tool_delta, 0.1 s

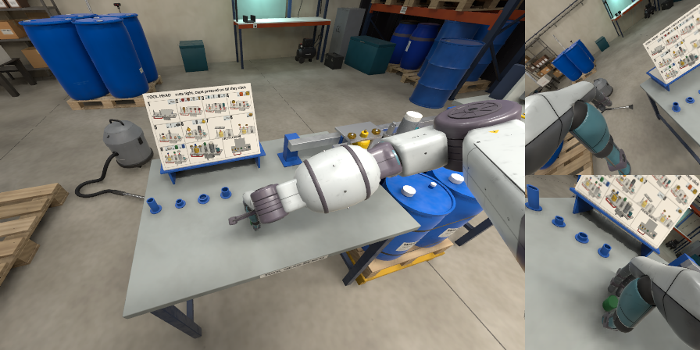R -33 618 410, 0 100 -1, -27 1 96, 47, tips 22 24 153, 33 91 155, 9 92 154. L -649 214 267, 0 100 1, 25 1 -97, 119, tips 21 14 152, 30 -130 154, 6 -130 154. Base. Head -14 44. Camera 648, 0 69 72, 100 0 0

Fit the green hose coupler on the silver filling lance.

R500500500500500500492t500504500i500495500m500496501 L500500500t500500500 B500500500
